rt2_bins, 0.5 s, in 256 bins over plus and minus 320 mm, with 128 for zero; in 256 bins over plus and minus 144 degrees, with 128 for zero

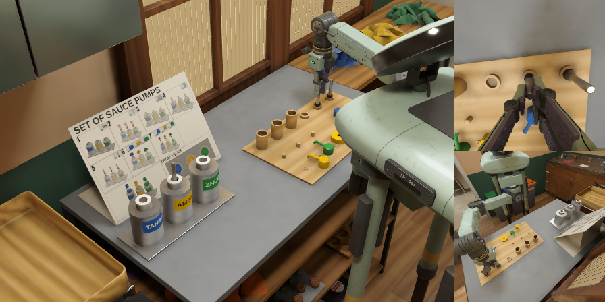R 774 -257 85, 0 0 -100, 18 -98 0, 9. Base. Camera -486 831 1042, 70 -39 -60, -50 -86 -3

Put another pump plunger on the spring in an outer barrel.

0 127 130 136 128 128 128 255 128 128 128
